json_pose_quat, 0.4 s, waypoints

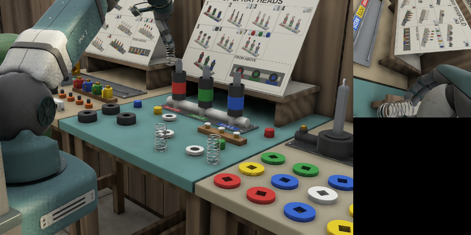R 803 226 200, 22 -25 -94, 76 65 0, 27, tips 15 25 124, 24 67 125, 7 67 126. Base. Camera -337 -580 413, 78 53 -32, 57 -82 1
{"arm": {"position": [0.803, 0.226, 0.200], "rotation": [0.152, 0.411, 0.896, -0.069], "gripper": 0.027, "thumb": [0.015, 0.025, 0.124], "index": [0.024, 0.067, 0.125], "middle": [0.007, 0.067, 0.126]}, "base": [0.000, 0.000, 0.000]}

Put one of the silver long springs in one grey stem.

{"arm": {"position": [0.770, 0.171, 0.234], "rotation": [0.150, 0.437, 0.884, -0.076], "gripper": 0.011, "thumb": [0.016, 0.035, 0.123], "index": [0.023, 0.062, 0.124], "middle": [0.007, 0.062, 0.124]}}
